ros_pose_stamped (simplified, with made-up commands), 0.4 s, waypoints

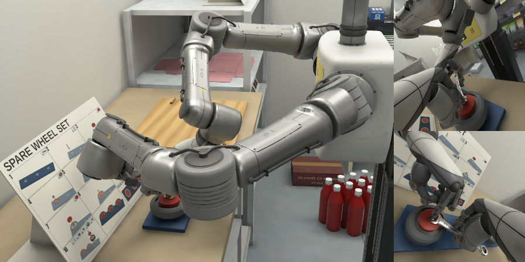R 460 165 73, 3 -6 -100, 89 -46 6, 9, tips 16 36 133, 26 62 135, 7 61 135, -11 47 60. L 495 233 76, -24 -25 -94, 46 82 -33, 0, tips 23 -48 87, 18 -52 135, 7 -47 80, -11 -44 71. Base. Camera 186 1227 708, 20 -89 -41, -98 -20 -4
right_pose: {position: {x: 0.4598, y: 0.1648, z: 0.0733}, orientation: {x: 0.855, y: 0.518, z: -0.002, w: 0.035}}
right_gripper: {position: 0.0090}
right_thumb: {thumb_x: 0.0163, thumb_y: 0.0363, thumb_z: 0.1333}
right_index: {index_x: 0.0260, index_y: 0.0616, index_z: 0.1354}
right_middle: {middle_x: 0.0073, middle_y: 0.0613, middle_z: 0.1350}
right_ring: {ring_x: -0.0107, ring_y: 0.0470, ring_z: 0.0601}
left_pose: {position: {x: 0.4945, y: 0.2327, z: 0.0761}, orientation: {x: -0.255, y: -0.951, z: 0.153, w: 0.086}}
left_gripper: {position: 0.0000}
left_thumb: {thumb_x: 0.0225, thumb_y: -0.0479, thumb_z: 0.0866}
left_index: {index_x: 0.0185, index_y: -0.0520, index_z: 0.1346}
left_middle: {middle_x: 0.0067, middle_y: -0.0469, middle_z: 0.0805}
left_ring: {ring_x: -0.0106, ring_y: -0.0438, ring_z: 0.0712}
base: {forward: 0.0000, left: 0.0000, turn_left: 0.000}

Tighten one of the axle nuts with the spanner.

right_pose: {position: {x: 0.4585, y: 0.1450, z: 0.0850}, orientation: {x: 0.855, y: 0.518, z: -0.003, w: 0.035}}
right_gripper: {position: 0.0000}
right_thumb: {thumb_x: 0.0113, thumb_y: 0.0492, thumb_z: 0.1295}
right_index: {index_x: 0.0242, index_y: 0.0540, index_z: 0.1324}
right_middle: {middle_x: 0.0061, middle_y: 0.0553, middle_z: 0.1321}
right_ring: {ring_x: -0.0106, ring_y: 0.0463, ring_z: 0.0604}
left_pose: {position: {x: 0.4945, y: 0.2320, z: 0.0870}, orientation: {x: -0.255, y: -0.951, z: 0.150, w: 0.086}}
left_thumb: {thumb_x: 0.0223, thumb_y: -0.0480, thumb_z: 0.0867}
left_index: {index_x: 0.0185, index_y: -0.0490, index_z: 0.1336}
left_middle: {middle_x: 0.0067, middle_y: -0.0468, middle_z: 0.0804}
left_ring: {ring_x: -0.0105, ring_y: -0.0438, ring_z: 0.0711}
base: {forward: 0.0000, left: -0.0002, turn_left: 0.000}
